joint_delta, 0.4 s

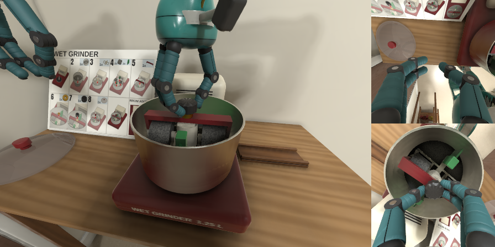R joints 98 39 -73 105 -89 89 147, 408 -17 186, 0 0 -100, -50 87 0, 27, tips 0 -22 145, 12 22 146, -12 22 146. L joints 89 75 -63 112 -82 93 -44, 438 243 244, 1 0 -100, -21 -98 0, 22, tips 0 20 146, 12 -19 147, -12 -19 146. Torso joints 465. Base. Head -2 32. Camera 197 -4 275, 85 -4 -53, -4 -100 0

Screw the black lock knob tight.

R500501501504500500644506t500496500i500504500m500503500 L500500500500500500500499t500501500i500500500m500500500 B500500500
